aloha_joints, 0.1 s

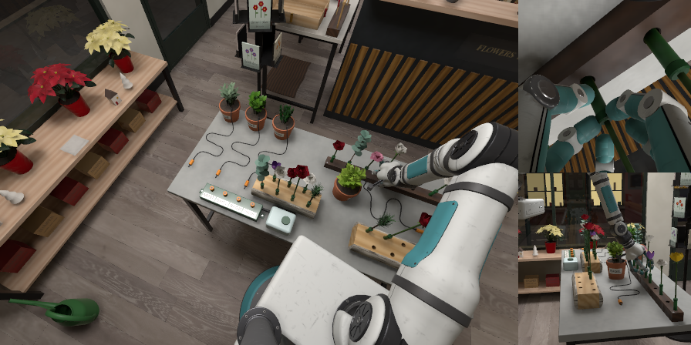R joints -1 63 96 -22 -15 13, 713 37 83, 56 11 -82, 81 15 57, 40, tips 0 -28 147, 14 -3 144, 16 23 147, -16 23 147, -11 -2 143. Torso joints 886. Base. Camera -3 224 993, 39 27 -88, 56 -83 0
[-0.018, 1.105, 1.680, -0.388, -0.264, 0.235, 0.25, 0.000, -0.028, 0.147, 0.014, -0.003, 0.144, 0.016, 0.023, 0.147, -0.016, 0.023, 0.147, -0.011, -0.002, 0.143, 0.886, 0.000, 0.000, 0.000]

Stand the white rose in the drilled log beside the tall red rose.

[-0.017, 1.084, 1.696, -0.396, -0.259, 0.243, 0.26, 0.000, -0.028, 0.147, 0.005, -0.002, 0.139, 0.016, 0.023, 0.147, -0.016, 0.023, 0.147, -0.003, -0.002, 0.138, 0.886, 0.000, 0.000, 0.000]
